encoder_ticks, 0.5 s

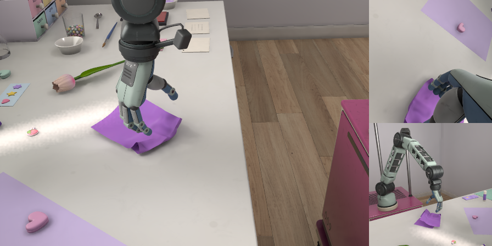R joints -38 27 -26 99 12 52 -36, 818 110 809, -37 -42 -83, 62 55 -56, 63, tips 12 1 105, 18 77 106, 3 77 105, -10 78 102, -24 79 90. Camera 732 734 1182, 6 -84 -54, -100 -4 -4
1616,2356,1755,3178,2190,2643,1639,63,12,1,105,18,77,106,3,77,105,-10,78,102,-24,79,90

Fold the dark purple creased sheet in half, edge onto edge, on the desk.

1635,2364,1772,3199,2216,2595,1617,63,13,1,105,18,78,106,3,77,105,-10,78,102,-24,78,91
